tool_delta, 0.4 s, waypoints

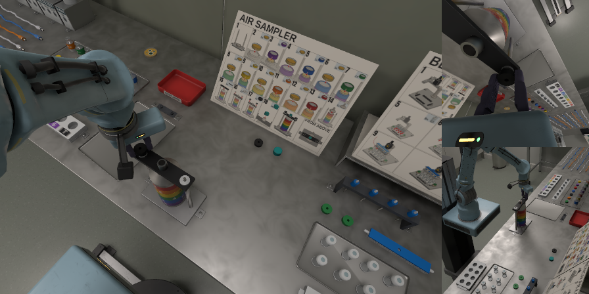R -172 452 260, 0 100 1, -87 0 -49, 27. Base. Camera 664, 3 86 52, 100 -4 0

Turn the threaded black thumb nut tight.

R490497500501500596496 B500500500
